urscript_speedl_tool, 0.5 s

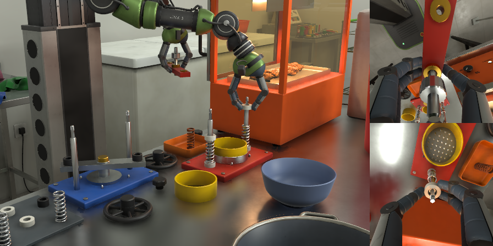R 180 332 1275, 0 100 0, -95 0 31, 21, tips 0 -19 145, 12 19 146, -12 19 146. L -35 276 1579, 0 100 0, 95 0 32, 29, tips 0 25 145, 12 -21 145, -12 -22 146. Base. Camera 488, 0 29 96, 100 0 0

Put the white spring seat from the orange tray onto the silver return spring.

speedl(in_tool([0.000, 0.001, 0.048, 0.00, 0.00, 0.00]), a=5) # right
rq_move(243) # right
set_thumb([0.000, 0.000, 0.000]) # right
set_index([0.000, 0.000, 0.000]) # right
set_middle([0.000, 0.000, 0.000]) # right
speedl(in_tool([0.000, 0.000, 0.000, 0.00, 0.00, 0.00]), a=5) # left
rq_move(226) # left
set_thumb([0.000, 0.000, 0.000]) # left
set_index([0.000, 0.000, 0.000]) # left
set_middle([0.000, 0.000, 0.000]) # left
set_base([0.000, 0.000, 0.000])
